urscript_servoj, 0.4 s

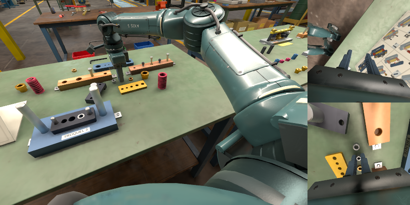R joints 106 22 -112 58 -69 85 -49, 596 -183 20, -1 -1 -100, 99 -14 -1, 13. L joints 136 66 -106 99 113 -113 -34, 389 360 189, -1 0 -100, 94 35 0, 40. Torso joints 250. Base. Head -32 43. Camera 100 -44 333, 62 -39 -68, -53 -85 0
servoj([1.8475, 0.3821, -1.9521, 1.0194, -1.2111, 1.4888, -0.8628]) # right
rq_move(226) # right
servoj([2.3677, 1.1455, -1.8509, 1.7281, 1.9725, -1.9666, -0.6012]) # left
rq_move(163) # left
set_torso([0.250])
set_base([0.000, 0.000, 0.0000])
set_head([-0.5581, 0.7508])

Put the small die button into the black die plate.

servoj([1.9187, 0.3732, -1.9236, 1.0936, -1.1858, 1.5410, -0.7610]) # right
rq_move(241) # right
set_base([0.000, 0.000, 0.0002])
